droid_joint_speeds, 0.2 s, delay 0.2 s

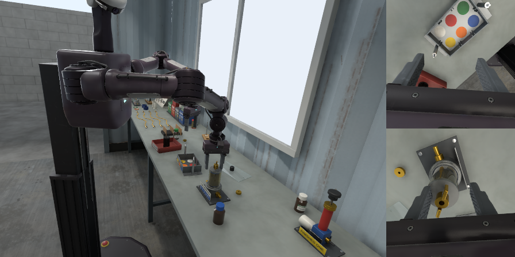R joints 94 7 -113 74 -69 9 62, 521 -9 162, 1 0 -100, -99 -11 -1, 58. L joints 119 62 -125 117 -76 8 107, 419 289 242, 0 0 -100, -57 -82 0, 80. Torso joints 827. Base. Camera 360 -848 626, 6 94 -32, 100 -4 7

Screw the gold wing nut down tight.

[0.01, 0.10, 0.04, 0.37, -0.01, -0.14, 0.08, 0.47, 0.00, 0.01, 0.00, 0.01, 0.00, 0.00, -0.01, 0.28, 0.000, 0.000, 0.000, 0.00]
